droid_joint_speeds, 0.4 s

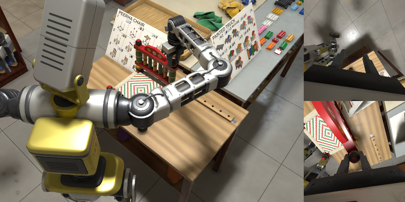R joints 98 60 -94 95 94 -92 -4, 462 -325 1033, 0 0 -100, 62 -79 0, 30. L joints 130 83 -117 115 -80 99 -54, 349 379 1079, 0 0 -100, 100 6 0, 54. Torso joints 454. Base. Camera -456 -288 1899, 62 4 -78, 7 -100 0

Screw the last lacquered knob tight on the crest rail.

[-0.03, 0.00, 0.02, 0.00, -0.01, 0.01, 1.98, 1.00, -0.01, 0.01, -0.01, 0.01, -0.01, -0.02, 0.00, 0.51, 0.007, 0.000, 0.000, 0.000]
